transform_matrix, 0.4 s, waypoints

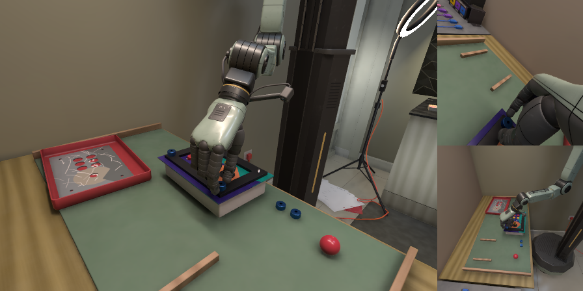R 397 451 892, 0 0 -100, 75 66 0, 13, tips 20 34 149, 20 79 150, 8 52 88, -13 48 80. Base. Camera 525 861 1166, -26 -87 -41, -96 27 3
matrix: -0.658 0.753 0.000 0.397 0.753 0.658 -0.004 0.451 -0.003 -0.003 -1.000 0.892; gripper: 0.013; thumb: 0.020 0.034 0.149; index: 0.020 0.079 0.150; middle: 0.008 0.052 0.088; ring: -0.013 0.048 0.080
base: 0.000 0.000 0.000

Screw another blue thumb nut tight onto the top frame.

matrix: -0.912 0.409 -0.002 0.397 0.409 0.912 -0.004 0.451 0.000 -0.005 -1.000 0.892; thumb: 0.020 0.033 0.149; index: 0.020 0.078 0.150; middle: 0.007 0.053 0.089; ring: -0.014 0.049 0.080
